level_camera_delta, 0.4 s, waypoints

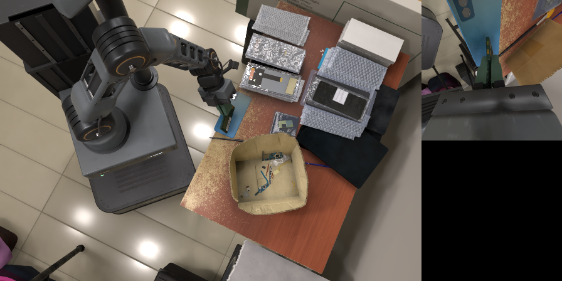R 43 1238 359, 36 80 -49, 82 -52 -23, 4. Camera 1296, 0 98 20, 100 0 0

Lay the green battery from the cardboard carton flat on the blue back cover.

R501502502500500500496
